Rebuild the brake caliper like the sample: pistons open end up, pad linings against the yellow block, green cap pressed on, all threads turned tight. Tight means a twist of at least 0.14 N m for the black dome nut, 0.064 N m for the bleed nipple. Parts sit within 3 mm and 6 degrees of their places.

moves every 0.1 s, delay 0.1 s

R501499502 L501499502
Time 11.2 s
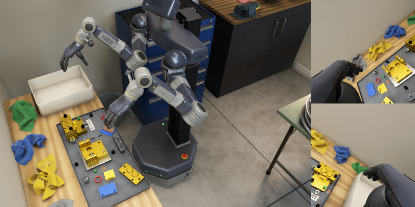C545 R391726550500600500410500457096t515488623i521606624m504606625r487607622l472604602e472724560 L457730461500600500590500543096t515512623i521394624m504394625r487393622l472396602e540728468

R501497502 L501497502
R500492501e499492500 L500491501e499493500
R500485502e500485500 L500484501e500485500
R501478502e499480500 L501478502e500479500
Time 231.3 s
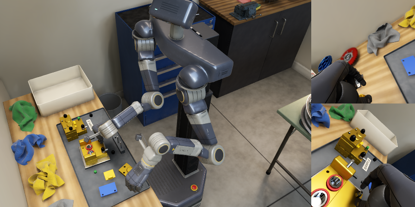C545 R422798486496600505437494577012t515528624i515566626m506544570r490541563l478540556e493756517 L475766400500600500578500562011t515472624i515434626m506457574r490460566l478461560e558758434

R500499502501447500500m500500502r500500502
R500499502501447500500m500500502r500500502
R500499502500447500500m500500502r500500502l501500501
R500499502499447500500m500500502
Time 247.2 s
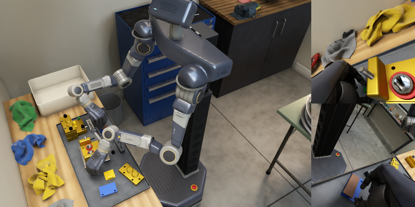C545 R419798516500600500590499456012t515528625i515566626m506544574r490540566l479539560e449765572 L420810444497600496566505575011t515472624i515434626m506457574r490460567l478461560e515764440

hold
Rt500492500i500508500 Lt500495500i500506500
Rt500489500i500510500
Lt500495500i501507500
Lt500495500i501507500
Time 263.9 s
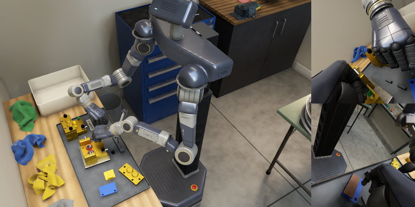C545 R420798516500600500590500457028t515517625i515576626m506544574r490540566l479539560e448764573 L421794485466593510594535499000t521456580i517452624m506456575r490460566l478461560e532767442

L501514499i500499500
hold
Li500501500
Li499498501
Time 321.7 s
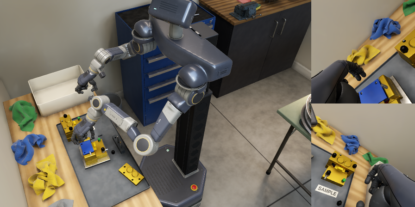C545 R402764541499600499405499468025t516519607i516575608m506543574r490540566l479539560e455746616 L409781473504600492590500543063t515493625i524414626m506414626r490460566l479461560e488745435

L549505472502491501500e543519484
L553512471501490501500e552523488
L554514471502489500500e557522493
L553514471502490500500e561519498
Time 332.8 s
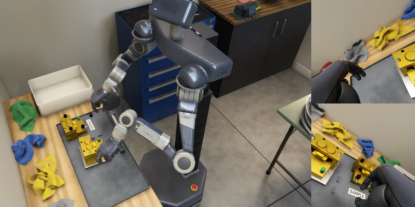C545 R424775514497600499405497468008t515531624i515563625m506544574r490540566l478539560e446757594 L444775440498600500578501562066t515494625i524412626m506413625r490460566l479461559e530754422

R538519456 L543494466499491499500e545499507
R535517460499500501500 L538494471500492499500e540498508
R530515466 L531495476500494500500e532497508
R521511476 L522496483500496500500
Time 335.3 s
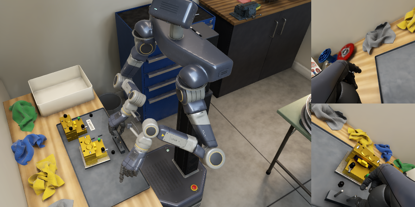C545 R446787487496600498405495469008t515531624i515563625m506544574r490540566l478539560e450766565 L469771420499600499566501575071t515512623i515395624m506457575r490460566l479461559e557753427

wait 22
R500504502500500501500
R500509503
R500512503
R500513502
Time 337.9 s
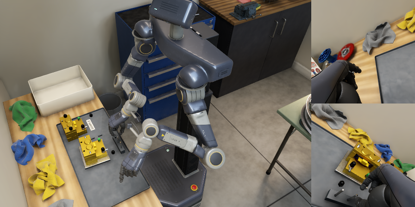C545 R446789487495600498405494468008t515531624i515563625m506544574r490540566l478539560e450766567 L469771420499600499566501575071t515512623i515395624m506457575r490460566l479461559e557753427

R500510501
R500506501
R500503501
hold
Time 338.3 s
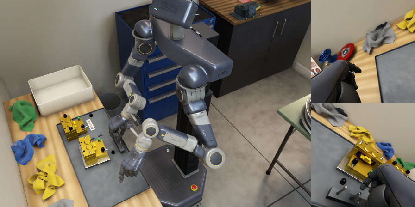C545 R446794487495600498405494468008t515531624i515563625m506544574r490540566l478539560e452767569 L469771420499600499566501575071t515512623i515395624m506457575r490460566l479461559e557753427

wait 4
Rt500502500i500498500 Lt500494501i499506501
Rt500505500i500496500 Lt500484502i499517502
Ri500496500 Lt500484501i500517501
Rt500504500i501495500 Lt500487500i500513500
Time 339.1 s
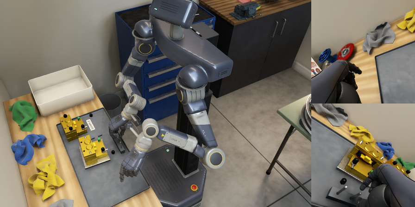C545 R446794487495600498405494469006t515532624i515562625m506543574r490540566l478539560e452767569 L469771420499600499566501575062t515506624i515401625m506457575r490460566l479461559e557753427

Rt500504500i501495500 Lt500490500i500511500
Rt500504500i501495500 Lt500486500i500513500
Rt500504500i500495500 Lt500486500i500513500
Rt500501500i500498500 Lt500489500i500512500
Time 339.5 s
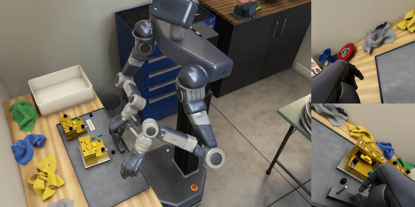C545 R446794487495600498405494469000t515537624i516556626m506543574r490540566l478539560e452767569 L469771420499600499566501575037t515490625i515419625m506457575r490460566l479461559e557753427

Rt500504498i500495498m500500499r500500499l500500499 Lt500491500i500512500
Rt501505498i501494498m500500497r500500497l501500497 Lt500492500i500510500
Rt500508498i501493498 Lt500490500i500506500
Rm500500497r500500497 Lt500499499i500503499
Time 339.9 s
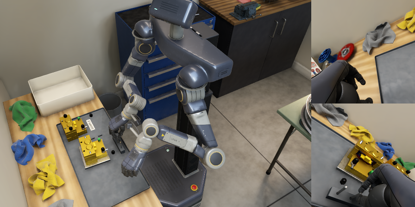C545 R446794487495600498405494469000t515537624i516555626m506543573r490540565l478539559e452767569 L469771420499600499566501575016t515477625i515434626m506457574r490460566l479461559e557753427

Rm500500497r500500497l500500498 Lt501496499i501507499m500500498r500500498l500500498
Rt501506498m500500497l500500498 Lt500500499i500501500m500499500r500500501l500500501
Rt501506498m500500497r500501498l500500498 Lt500495499i500503499m500500499r500500499l501500500
Lt500495499i500502499m500500497r500499498l500500498
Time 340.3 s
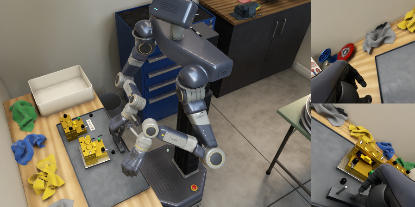C545 R446794487495600498405494469000t515538625i516555626m506544569r490540561l479539556e452767569 L469771420499600499566501575009t515472624i516439625m506457573r490460565l478461558e557753427

Rm500501498r500501498l500501499 Lr500500497l501500497
Lm500500497r500500497
R501499501 Lt500499500m500500497r500500497l501499498
R501494501 L500500502t500504501i499495501m500500504r500500503l500500503
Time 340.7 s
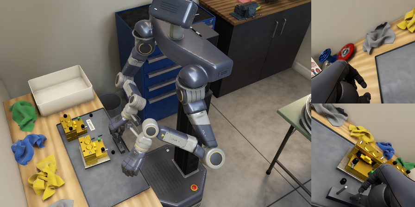C545 R446794487495600498405494469000t515538624i516555626m506544567r490541559l478540554e452767569 L469771420499600499566501575003t515467623i516441624m506457571r490460563l479461557e557753427

R501488501 L500501502t500500501i500500501m500500503r500500503l500500502
R500483501e493497493 Lt500502501i500497501m500500504r500500504l500501503
R500480501 Lt500496499i500503499m500500499r500500499l500499500
R497476500500498500500 Lt500501501i500497501m500500501r500500501l500500501
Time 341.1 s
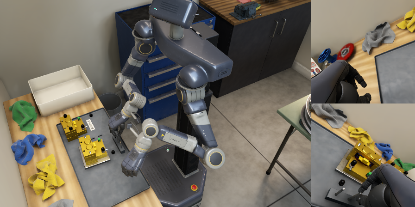C545 R446789487495600498405494469000t515538624i516555626m506545567r490541559l478540554e450766567 L469772420499600499566501575005t515469624i516440625m506457573r490460565l479461558e557753427

R491471499500496500500 Li499497501
R481471496500494500500
R472474493500491500500e477485497 Lt500501500
R460477489500486500500e474482505
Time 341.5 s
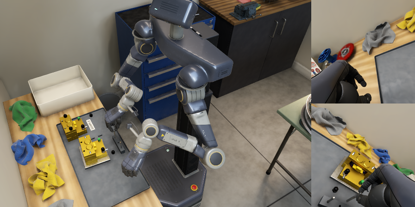C545 R441778486495600498407495463000t515538624i516555626m506545567r490541559l478540554e445763563 L469772420499600499566501575007t515469625i515437626m506457574r490460566l479461559e557753427

R450480486500483500500e474480510
R445483485500482500500e474479512
R444485485499481500500e477479511
R451490487499483501500e482482509
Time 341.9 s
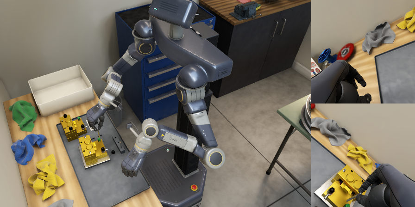C545 R420769480496600498419496442000t515538624i516555626m506545567r490541559l478540554e433754566 L469772420499600499566501575008t515470624i515437626m506457574r490460566l479461559e557753427

R460496490499487501500
R473505494499491500500
R485511497499495500500
R495510499
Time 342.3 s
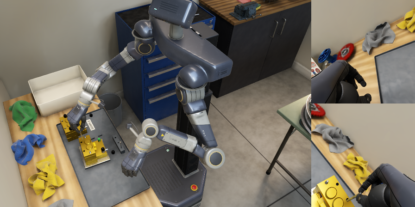C545 R402767475497600497433495426000t515538624i516555626m506545567r490541559l478540554e427748568 L469772420499600499566501575008t515470624i515437626m506457574r490460566l479461559e558753427

R500504501
hold
hold
R500502501498500501500
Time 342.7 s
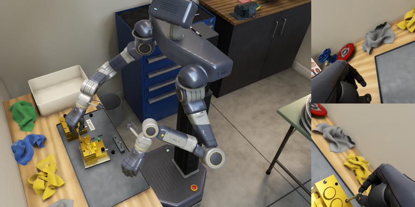C545 R401769475496600496434495425000t515538624i516555626m506545567r490541559l478540554e428749569 L469772420499600499566501575008t515470624i515437626m506457574r490460566l479461559e558753427

R499505502497500502500
R500506503
R501507502
R501510501
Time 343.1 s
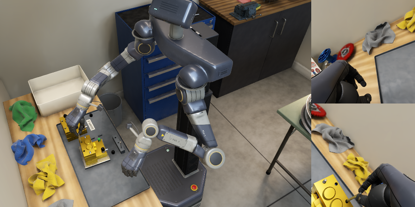C545 R400771475495600493434492425000t515538624i516555626m506545567r490541559l478540554e430751571 L469772420499600499566501575008t515470624i515437626m506457574r490460566l479461559e558753427

R500513501
R500513501
R501513501
R501513501
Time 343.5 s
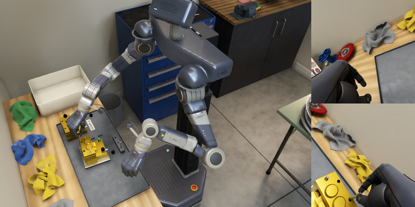C545 R400777475495600493434492425000t515538624i516555626m506545567r490541559l478540554e433753571 L469772420499600499566501575008t515470624i515437626m506457574r490460566l479461559e557753427

R501513501e504503503
R501513501e503503503
R500513501e504504502
R500510501
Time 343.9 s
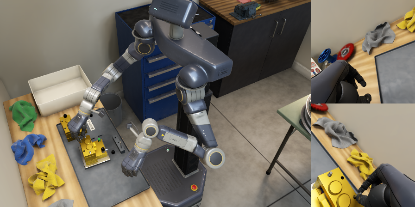C545 R401783475495600493434492425000t515538624i516555626m506545567r490541559l478540554e435755573 L469772420499600499566501575008t515470624i515437626m506457574r490460566l479461559e557753427

R501506501
R501503501
hold
hold
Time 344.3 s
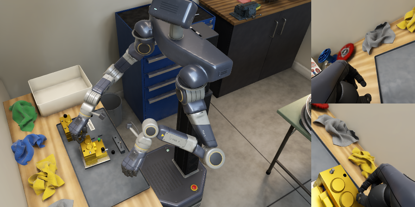C545 R400786475495600493434492425000t515538624i516555626m506545567r490541559l478540554e436757573 L469772420499600499566501575008t515470624i515437626m506457574r490460566l479461559e557753427

Rt502505499i501495498l500500499
Rt500502500i500498500l500500499
Rt500499500i500501500l500500501
Rt500498500i500502500l500500501
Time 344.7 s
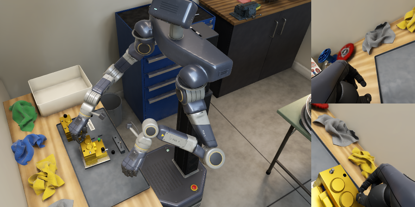C545 R400786475495600493434492425000t515538625i516556627m506545567r490541559l478540553e436757573 L469772420499600499566501575008t515470624i515437626m506457574r490460566l479461559e557753427

Rt500496499i500503499
Rt500495500i499504500
Rt500493500i499506500m500500502r500500502l500500502
Rt500496500i499505500m500501503r500500504l501499503
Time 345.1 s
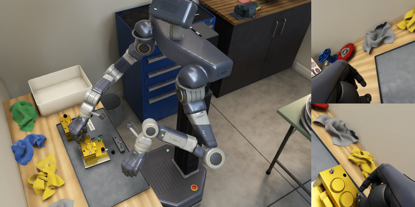C545 R400786475495600493434492425003t515534624i516559626m506545567r490541559l478540554e436757573 L469772420499600499566501575008t515470624i515437626m506457574r490460566l479461559e557753427

Rm500501504
Ri500501500m500500502r500500503l501499503
R501499501m500500502 L501500502
R501493501m500500502r500500502l500500502 L499501507
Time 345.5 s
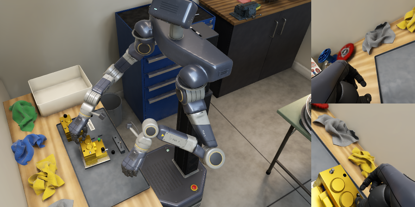C545 R400786475495600493434492425008t515531624i515563626m507545570r490541563l479539558e436757573 L469772420499600499566501575008t515470624i515437626m506457574r490460566l479461559e557753427

R500487502499499500500r500500502 L496503515
R500486508499493500500m500500501 L493506526499500501500
R500489516500485500500m500499501r500499501 L490508536
R500496525501476500500r500499501 L487510545e473512505
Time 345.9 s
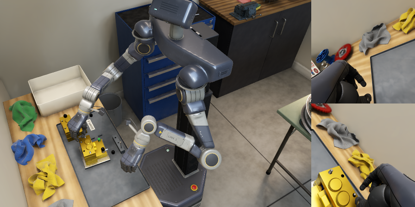C545 R400782477495600493440491421008t515531624i515562626m507545572r490541565l479539559e435755574 L466774428498600499566502575008t515470624i515437626m506457574r490460566l479461559e554756428

R499504533502470500500 L485512551499500500500e466513508
R498510536502467499500m500499501 L484514553e464516514
R499512537501465499500 L484514552499500501500e464517520
R499513537501465500500 L484513551e465517526
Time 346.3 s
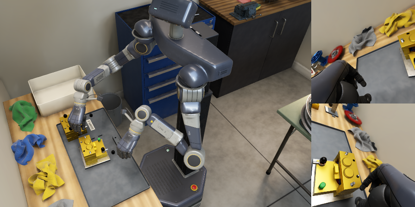C545 R400784491499600494482494402007t515531624i515562626m507544573r490540566l479539559e435751587 L459780450498600498566503575008t515470624i515437626m506457574r490460566l479461559e540762432

R499513536502465500500 L485513551e468515530
R500512536502464500500 L487512546500501501500e473511528
R500512536501464500500 L489510539499501501500e477507522
R500513536501465500500 L493507528e482503514
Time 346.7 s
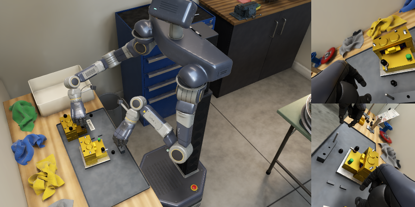C545 R400790507501600496535496406007t515531624i515562626m507544574r490540566l479539559e433746594 L453785471497600496566505575008t515470624i515437626m506457574r490460566l479461559e527768445

R500513535502465501500 L496504518
R501513535502464501500 L499501508
R501512535502464501500
R501512535501465501500
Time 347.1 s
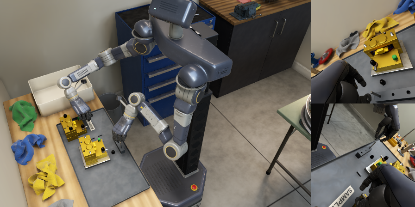C545 R400796523502600498578497438007t515531624i515562626m507544574r490540566l479539559e428741592 L451787478497600496566505575008t515470624i515437626m506457574r490460566l479461559e521769449

R500512535501466502500
R500512532501468502500e491489497
R500509527501473501500
R501506520501481501500 L501500500
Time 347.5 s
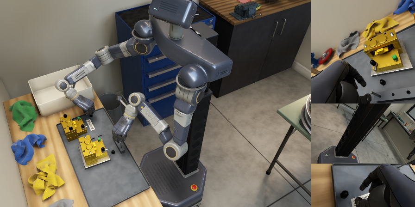C545 R399801538501600499599499483007t515531624i515562626m507544574r490540566l479539559e425737591 L451787478497600496566505575008t515470624i515437626m506457574r490460566l479461559e521769449

R501504512501488501500
R501502506501494500500
R501500501500498500500
hold
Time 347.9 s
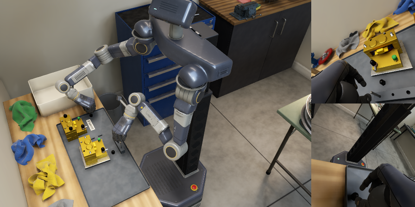C545 R399803543500600500600500499007t515531624i515562626m507544574r490540566l479539559e424736591 L451787478497600496566505575008t515470624i515437626m506457574r490460566l479461559e521769449

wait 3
R502499499 L502499499
R502499498
L502500499
hold
